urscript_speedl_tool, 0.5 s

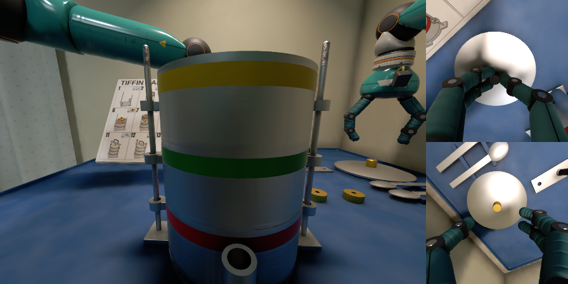R 391 53 365, -1 100 1, -85 -1 52, 67, tips 0 -43 146, 12 41 147, -12 41 147. L -37 125 340, 0 100 0, 75 0 -67, 6, tips 0 12 145, 12 -11 146, -12 -13 146. Base. Head 16 11. Camera 151, 0 18 98, 100 0 0

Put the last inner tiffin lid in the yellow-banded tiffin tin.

speedl(in_tool([0.000, 0.000, 0.000, 0.00, 0.00, 0.00]), a=5) # right
rq_move(192) # right
set_thumb([0.000, 0.039, 0.000]) # right
set_index([0.000, -0.024, 0.000]) # right
set_middle([0.000, -0.020, 0.000]) # right
speedl(in_tool([-0.003, 0.020, -0.191, 0.00, 0.00, 0.23]), a=5) # left
rq_move(255) # left
set_thumb([0.000, 0.000, 0.000]) # left
set_index([0.000, 0.000, 0.000]) # left
set_middle([0.000, 0.000, 0.000]) # left
set_base([0.000, 0.000, 0.000])
set_head([0.00, 0.00])
